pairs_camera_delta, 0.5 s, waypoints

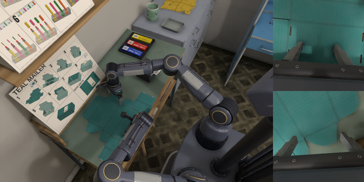R -133 38 1239, -2 64 76, -63 -60 49, 110. L -44 209 1141, -36 32 88, 50 -73 47, 80. Base. Camera 1928, -4 -56 -83

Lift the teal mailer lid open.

R: position x=+3 y=+9 z=+15 rotation rx=+0.0 ry=+0.3 rz=+0.4 | L: position x=+0 y=+7 z=+9 rotation rx=-0.5 ry=+0.6 rz=-0.4 grip=+1
